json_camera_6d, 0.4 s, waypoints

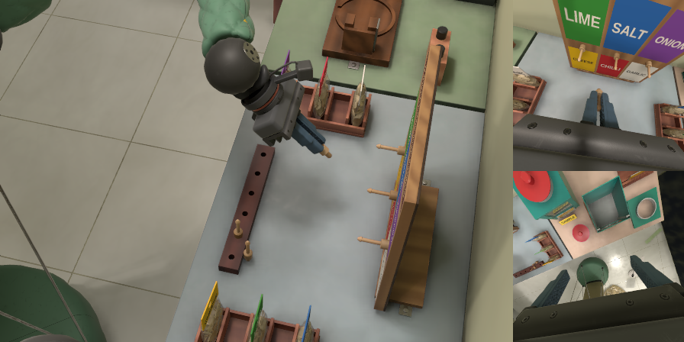R -144 280 690, 0 58 81, -43 74 -52, 110. L 101 -48 1270, 67 56 49, -25 79 -56, 7. Base. Camera 1950, -1 -58 -81
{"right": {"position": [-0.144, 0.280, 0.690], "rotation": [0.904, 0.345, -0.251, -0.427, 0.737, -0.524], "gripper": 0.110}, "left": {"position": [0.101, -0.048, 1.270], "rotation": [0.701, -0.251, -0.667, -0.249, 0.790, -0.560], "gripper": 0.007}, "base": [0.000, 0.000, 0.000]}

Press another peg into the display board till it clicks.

{"right": {"position": [-0.144, 0.280, 0.689], "rotation": [0.904, 0.346, -0.251, -0.427, 0.737, -0.524], "gripper": 0.110}, "left": {"position": [0.179, -0.117, 1.227], "rotation": [0.325, -0.480, -0.815, -0.249, 0.788, -0.564], "gripper": 0.000}, "base": [0.000, 0.000, 0.000]}
